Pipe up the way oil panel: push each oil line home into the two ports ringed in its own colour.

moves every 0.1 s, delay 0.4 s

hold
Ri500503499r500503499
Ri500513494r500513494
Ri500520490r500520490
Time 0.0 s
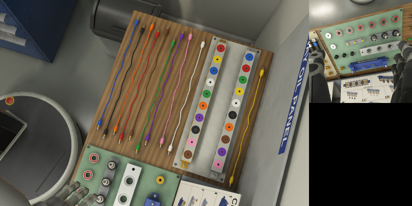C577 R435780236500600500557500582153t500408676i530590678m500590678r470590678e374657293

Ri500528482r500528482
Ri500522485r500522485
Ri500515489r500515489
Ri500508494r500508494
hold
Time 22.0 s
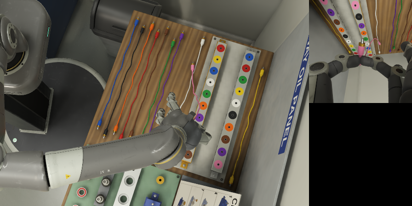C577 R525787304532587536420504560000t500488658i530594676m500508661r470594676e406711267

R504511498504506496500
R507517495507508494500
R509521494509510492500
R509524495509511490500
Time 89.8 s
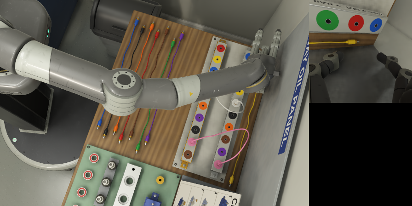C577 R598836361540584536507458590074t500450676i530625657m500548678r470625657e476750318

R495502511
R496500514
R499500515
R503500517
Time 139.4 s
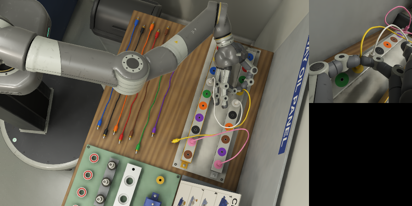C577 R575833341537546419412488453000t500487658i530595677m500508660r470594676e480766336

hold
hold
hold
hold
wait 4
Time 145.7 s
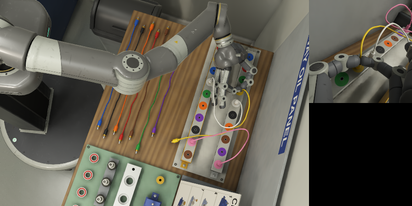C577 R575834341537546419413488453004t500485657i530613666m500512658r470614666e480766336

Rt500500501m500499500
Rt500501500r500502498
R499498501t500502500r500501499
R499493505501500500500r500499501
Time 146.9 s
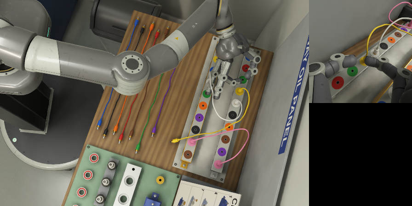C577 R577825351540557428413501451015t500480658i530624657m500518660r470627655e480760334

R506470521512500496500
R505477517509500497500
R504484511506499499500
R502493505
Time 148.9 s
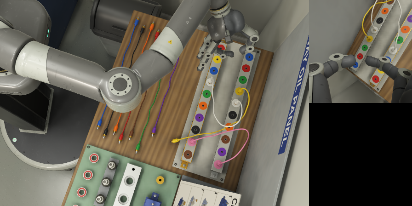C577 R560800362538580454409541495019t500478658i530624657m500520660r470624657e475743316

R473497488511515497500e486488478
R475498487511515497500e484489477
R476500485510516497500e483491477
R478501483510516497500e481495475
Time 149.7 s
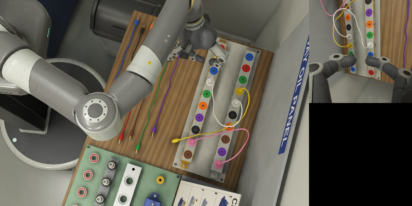C577 R537798352530589466425544549019t500478658i530624657m500520660r470624657e462734295

R486509474510515497500e473511474
R487511473510515497500e471516474
R489512472510515496500e469517475
R490513470510514496500e469519478
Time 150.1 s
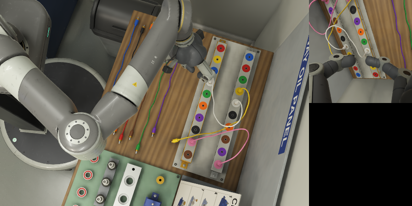C577 R529801342528592474441538571019t500478658i530624657m500520660r470624657e451736283

R491514469510514496500e467521479
R491515468510515496500e465525481
R491515469510514497500e466526484
R491513469510514496500e464525486
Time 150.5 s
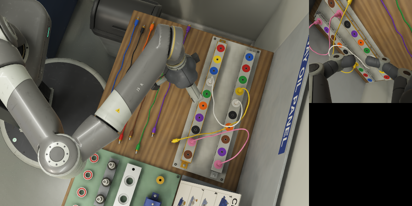C577 R525806331529594481459530586019t500478658i530624657m500520660r470624657e437744272

R491515469510515496500e463526488
R491517470510515496500e465527492
R492520471510514496500e465530495
R492524474509514496500e467532498
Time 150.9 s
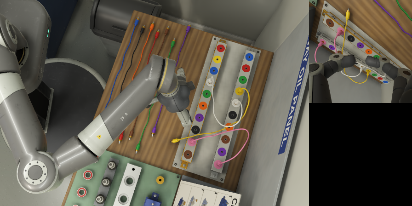C577 R520813315532594490485515598019t500478658i530624657m500520660r470624657e421755265

R493527478508513497500e471532501
R495524484506510497500e478527503
R497517490504506498500e485518503
R498508496502503499500
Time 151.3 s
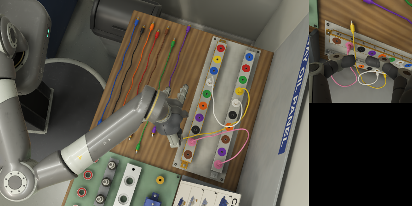C577 R517822304535594496505502600019t500478658i530624657m500520660r470624657e405768263

R499502499
hold
hold
R503508500
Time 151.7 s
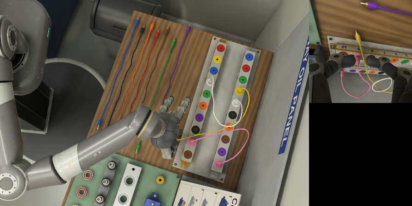C577 R515829299538593499516495599019t500478658i530624657m500520660r470624657e398777264

R506518501
R509524501e505517507
R509525500
R508522501500499500500e505506503
R507517500e505495499
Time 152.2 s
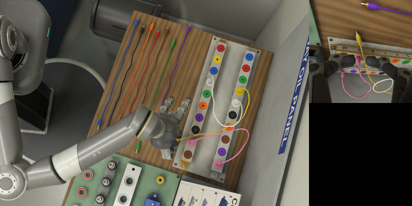C577 R516832299538593499516495599019t500478658i530624657m500520660r470624657e399778265

R505513499e504496499
R503510500
R502505501
hold
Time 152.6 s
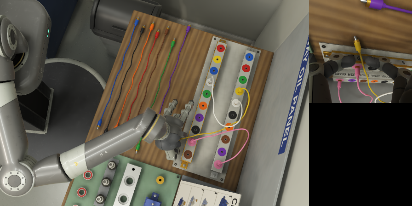C577 R520842300537593499515495599019t500478658i530624657m500520660r470624657e402781266

R500500500
Rt500505500m500496500
Rm500495500
Rt500505500m500495500
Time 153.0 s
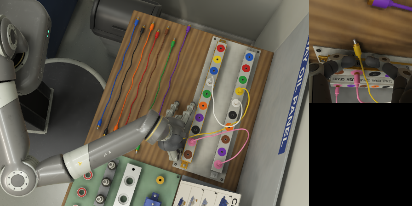C577 R521846300537593499515495599019t500478658i530624657m500520660r470624657e403782266

Rt500504500m500495500
Rt500503500m500495500
Rt500503500m500495500
Rt500504500m500495500
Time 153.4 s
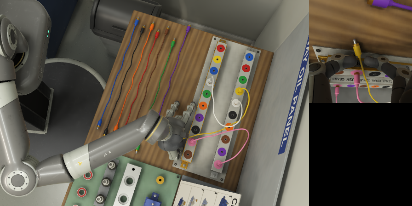C577 R521846300537593499515495599011t500482658i530624657m500516660r470624657e402782266

Rt500504500m500495500
Rt500500499m500494499
Rm500494499
Rm500494499
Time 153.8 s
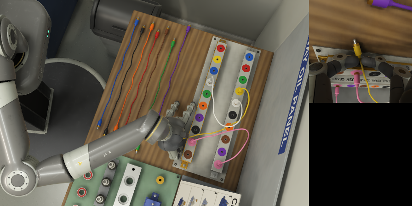C577 R521846300538593499515495599003t500485658i530624657m500511661r470624657e402782266

R500499500t500503499m500497498
R500496500t500506498i500495504m500495496r500495504
R499492501t500507497i500493506m500494495r500493506
R497488501t500505498i500493506m500495497r500493506
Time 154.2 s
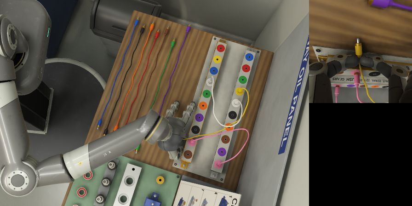C577 R521846300537593499515495599000t500484658i530624657m500507661r470624657e402782266

R496482501i500492506r500492506e497491496
R495478502i500492506r500492506e498489496
R496477501i500492506r500493505e499486495
R498480500i500492505r500493504e501486496
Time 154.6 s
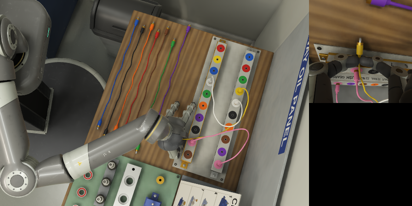C577 R520842300538593499515495599000t500486658i530618662m500507660r470618663e402779265

R499488500
Rr500496502
Ri500498501r500498502
hold
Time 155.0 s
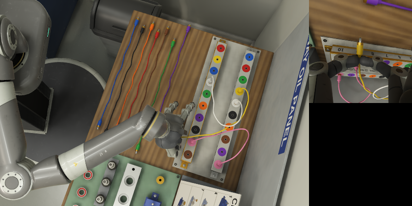C577 R519833300538593499515495599000t500486658i530610668m500507660r470610668e402774264

hold
Rr500499500
Rr500501499
Rr500501499
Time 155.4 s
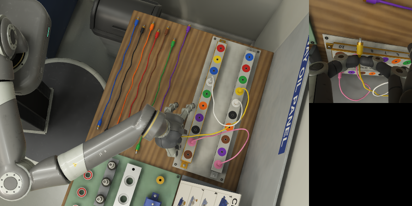C577 R519832300538593499515495599000t500486658i530606671m500507660r470606671e402773263

R500498500r500499500
R502490501500500499500r500499500
R505479502500499498500e503490498
R507467503500498498500e506484497
R509457504501497498500e508477496
R511452505501497497500e510474497
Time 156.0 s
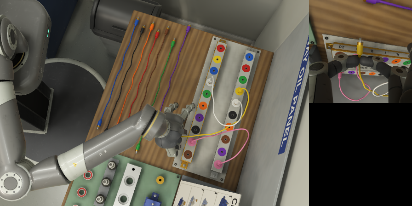C577 R519830300538592499515495599000t500486658i530606671m500507660r470605671e402772263

R513452505500497497500e511474498
R514453508500496496500e511475499
R516454512501496496500e514479501
R518456515501496495500e517480503
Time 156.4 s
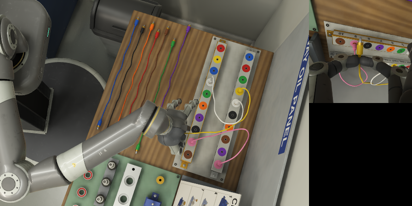C577 R523815302541591501511494599000t500486658i530606671m500507660r470605671e405763262

R521459519500495495500e519483504
R523462523500494494500e521486506
R524465526501494494500e522488507
R524470529501494493500e524492508
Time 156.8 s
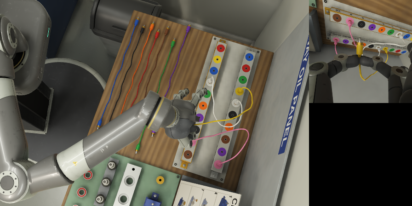C577 R529794306546589504505493600000t500486658i530606671m500507660r470605671e411752262

R524475533501494493500i500501500r500501500e525498510
R524481538501493492500i500501499e525503511
R522490542501492491500
R517500544501491490500i500502499r500501499
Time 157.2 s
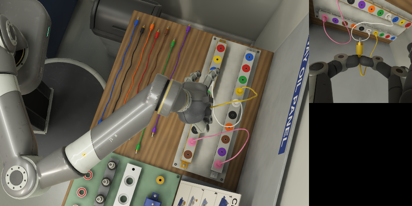C577 R540778317553585509496492600000t500486658i530605671m500507660r470605671e422747265

R513509546501491490500i500503498r500503498e517532511
R509519545501491490500i500504498r500504498e513542511
R507526543501491490500i500503498r500504497e508543511
R505529541501492490500i500504498r500503498e506542512
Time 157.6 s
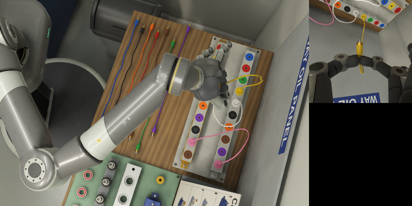C577 R551771337562577518482492598000t500486658i530607670m500507660r470606670e432749270

R504531540501492491500i500503498r500503498e505542514
R505535536501492492500e502534512
R506538532501493492500e500515505
R505542524501495494500e498507501
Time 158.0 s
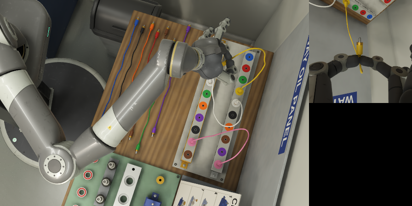C577 R556781356569567527468495595000t500486658i530611667m500507660r470611668e438766275

R504545517500496495500e498505500
R504543511500496496500e498506501
R502540506e498503500
R501535503501499499500e499499499
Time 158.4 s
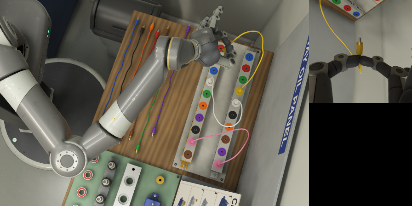C577 R558795370573560534459498591000t500486658i530613666m500507660r470613666e439775279

R501530501e500498499
R500526500e500503501
R500524500i500499501r500499501e500502501
R499522500i500497502r500496502e501498500
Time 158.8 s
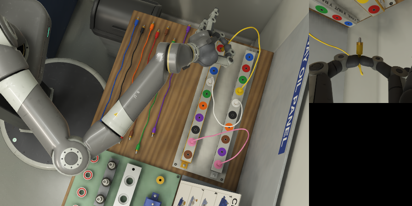C577 R560813375574556537455500589000t500486658i530613666m500507660r470613666e439776279

R500518499i500495503e501499500
R500510499r500496502
Ri500496503r500496502
Ri500497502r500497502
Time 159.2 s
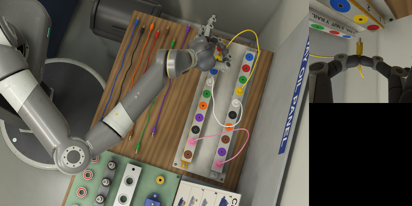C577 R560825375574556538454500589000t500486658i530613666m500507660r470613666e439777280

hold
R500500500
Rr500499501
R500501501
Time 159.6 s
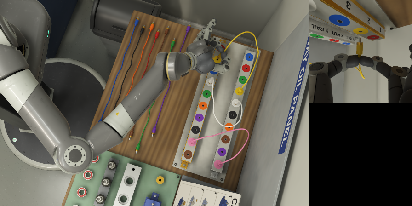C577 R560828375574556538455500589000t500486658i530608669m500507660r470608669e439777280

R500505501e501499500
R500508500e501498500
R500507500
R500505500
R500505500
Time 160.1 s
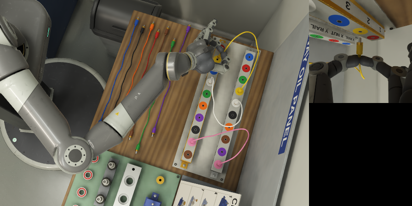C577 R560830375574556538454500589000t500486658i530606671m500507660r470606671e440777280

R499504500
R497502499
R496501497
R495502496i500502499r500502499
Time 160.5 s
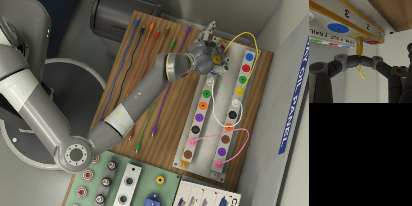C577 R560832375574556538454500589000t500486658i530606671m500507660r470606671e440778280

R495502497i500503498r500503498
R495503497i500504497r500504497
R496503497i500504497r500504497
Ri500504497r500504497
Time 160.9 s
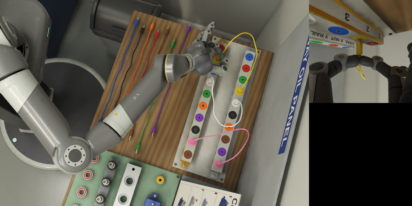C577 R558832375574556538454500589000t500486658i530606671m500507660r470606671e438778279

Rr500504498
Ri500503498
hold
hold
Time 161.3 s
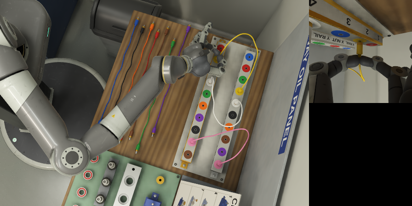C577 R557832374574556538454500589000t500486658i530610668m500507660r470610668e437778279

R500506500e501499500
R500509500r500501499e502498500
R500511499e501501501
R500512499r500500499
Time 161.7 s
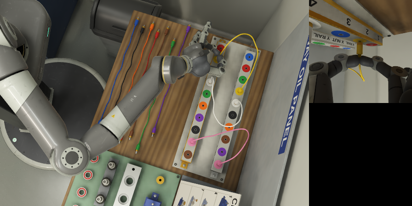C577 R557832374574556538454500589000t500486658i530613666m500507660r470613666e437778279

Rm500494497r500499500
R499510500t500504498i500499501m500493497r500498501
Rt500505498i500497502r500497502
Ri500496503m500492496r500496503
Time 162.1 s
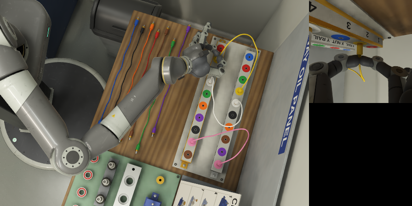C577 R557834374574555538454500589000t500487658i530613666m500507660r470614666e437778279

Rt500506497i500495503m500491495r500496503
R499506500i500495503m500490495r500496503
R500503500r500496502
R500502500500500500500t500503498i500503499m500495497r500502499
Rt500498499i500511493m500504499r500512492
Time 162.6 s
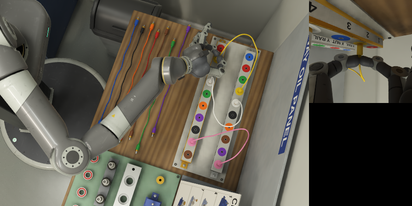C577 R557834374574555538454500589000t500487658i530610668m500507660r470610668e437778279

Rt500494500i500515489m500510500r500517487
Rt500493501i500512490m500511501r500514489
Rt500493501i500509493m500510501
Rm500504501
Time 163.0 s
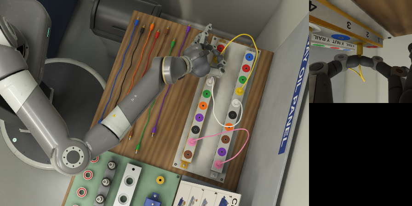C577 R557834374574556538454500589000t500486657i530611668m500508659r470611668e437777279

Rt500498501
Rm500499500
Rt500501500
R499499500
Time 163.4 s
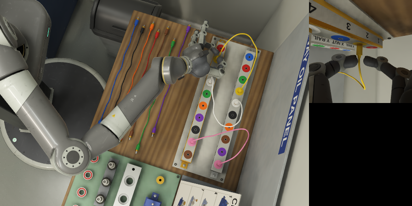C577 R557835374574556538454500589016t500480658i530624657m500519660r470625657e437778279

R497494497499500501500
R494487493497500501500
R494481487492500502500
R494478483488500503500
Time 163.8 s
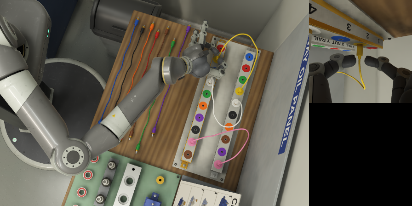C577 R557834374574556538454500589016t500479658i530625657m500518660r470625657e437778279

R495475482485500504500
R495472482484500505500
R495469483484500505500
R496468483484500505500
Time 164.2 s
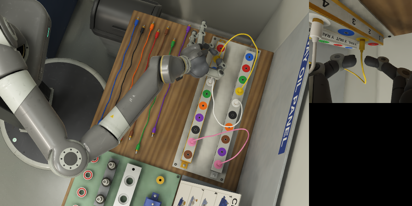C577 R554827368572562531454508589015t500480658i530625657m500518660r470625657e438765275

R496466484485500505500e506442511
R496466485487500504500e501448511
R496473487491500503500e499463509
R498482491494501503500
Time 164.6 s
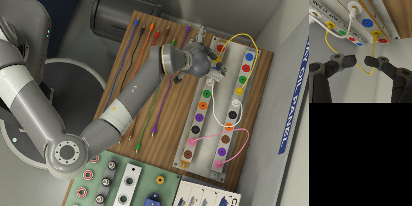C577 R552814360568572515453526584015t500480658i530625657m500518660r470625657e443738277

R500491495
hold
hold
R497498497497498502500t500496500m500504500
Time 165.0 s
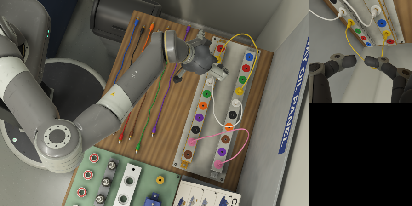C577 R550803354565576505452535580015t500480658i530625657m500518660r470625657e442721280

R493497494494497505500
R489495490491496508500
R486493488488495510500
R485492488487494511500e501476513
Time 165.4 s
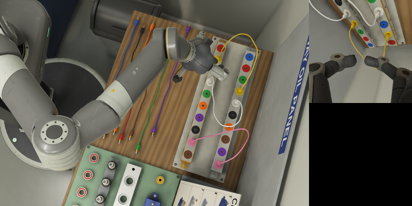C577 R550802354563577504451536579015t500480658i530625657m500518660r470625657e442719281

R484493487487494512500e502480513
R484494486486494512500e503480515
R485493486486494512500e504480517
R485493487487495512500e505482517
